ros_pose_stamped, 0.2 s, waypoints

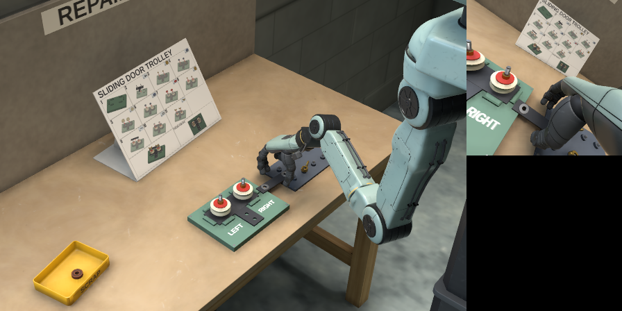R 573 -151 42, 4 7 -100, 100 -3 4, 64, tips 20 15 149, 31 98 150, 8 98 150, -13 48 80. Base. Camera -394 1164 1390, 51 -60 -62, -75 -66 1
pose: {position: {x: 0.5731, y: -0.1514, z: 0.0415}, orientation: {x: -0.716, y: -0.696, z: -0.039, w: 0.014}}
gripper: {position: 0.0641}
thumb: {thumb_x: 0.0196, thumb_y: 0.0147, thumb_z: 0.1488}
index: {index_x: 0.0306, index_y: 0.0979, index_z: 0.1500}
middle: {middle_x: 0.0079, middle_y: 0.0981, middle_z: 0.1498}
ring: {ring_x: -0.0133, ring_y: 0.0484, ring_z: 0.0797}
base: {forward: 0.0000, left: 0.0000, turn_left: 0.000}

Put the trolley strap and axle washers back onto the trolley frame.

pose: {position: {x: 0.5739, y: -0.1508, z: 0.0325}, orientation: {x: -0.717, y: -0.696, z: -0.039, w: 0.014}}
gripper: {position: 0.0566}
thumb: {thumb_x: 0.0196, thumb_y: 0.0197, thumb_z: 0.1488}
index: {index_x: 0.0306, index_y: 0.0929, index_z: 0.1500}
middle: {middle_x: 0.0079, middle_y: 0.0931, middle_z: 0.1498}
ring: {ring_x: -0.0133, ring_y: 0.0480, ring_z: 0.0799}
